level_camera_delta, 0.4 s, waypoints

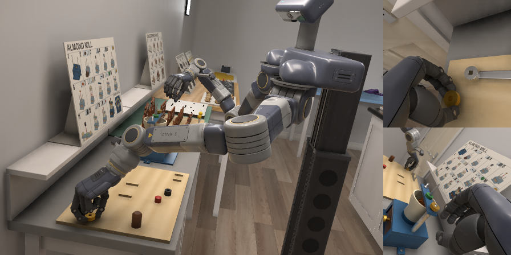R -31 333 1505, -27 85 -45, -39 -53 -75, 20, tips 15 30 124, 21 64 125, 4 64 125, -12 65 122, -28 67 109. L -202 523 826, 0 100 0, 88 0 47, 20, tips 15 -27 124, 24 -62 126, 6 -61 125, -10 -40 61, -21 -40 55. Base. Camera 549, 4 29 96, 99 -13 0

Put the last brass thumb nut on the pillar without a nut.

R500500500500500500501t500500500i500500499m500501499r500500500l500501500 L501476505500500500485t501489497i498507498m500504498r500499497l500499497 B500500500
